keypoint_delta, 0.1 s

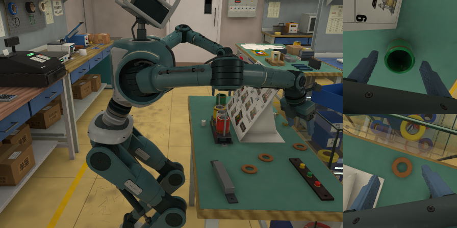R 474 436 960, 36 91 21, 48 1 -88, 74. L 265 465 1444, -1 100 1, -100 -1 3, 74. Base. Camera 525, 0 37 93, 100 0 0

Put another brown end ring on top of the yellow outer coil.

R500500500 L500509500500500500500500500
